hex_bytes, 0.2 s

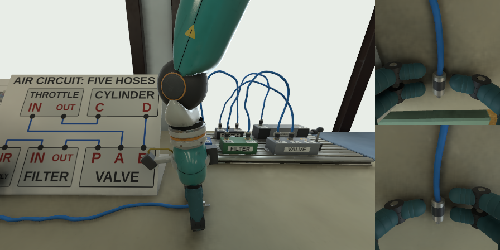R 16 231 197, 10 99 2, -5 -1 100, 24, tips 0 -21 129, 12 20 131, -12 21 130. L -446 231 173, -11 99 1, -10 0 -99, 24, tips 0 21 129, 12 -20 130, -12 -20 130. Base. Camera 232, 0 29 96, 100 0 0

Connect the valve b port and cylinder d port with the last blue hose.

80A7FD827800800800CED80080080080080080080080080080980183C800800800CE8800800800800800800800800800800800800
